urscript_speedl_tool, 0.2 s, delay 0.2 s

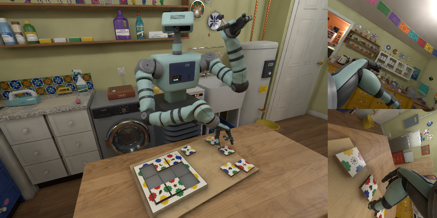R 261 432 557, 16 90 -40, 93 0 37, 40, tips 13 3 105, 13 75 106, 5 36 62. L 256 -61 640, -74 10 -66, -61 30 73, 81, tips 13 10 103, 18 -89 104, 3 -89 105. Camera 487, -2 40 92, 100 5 0

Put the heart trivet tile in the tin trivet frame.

speedl(in_tool([0.000, 0.000, 0.000, 0.00, 0.00, 0.00]), a=5) # right
rq_move(128) # right
set_thumb([0.000, 0.000, 0.000]) # right
set_index([0.000, 0.000, 0.000]) # right
set_middle([0.000, 0.000, 0.000]) # right
speedl(in_tool([0.000, 0.000, 0.000, 0.00, 0.00, 0.00]), a=5) # left
rq_move(0) # left
set_thumb([0.000, 0.000, 0.000]) # left
set_index([0.000, 0.000, 0.000]) # left
set_middle([0.000, 0.000, 0.000]) # left
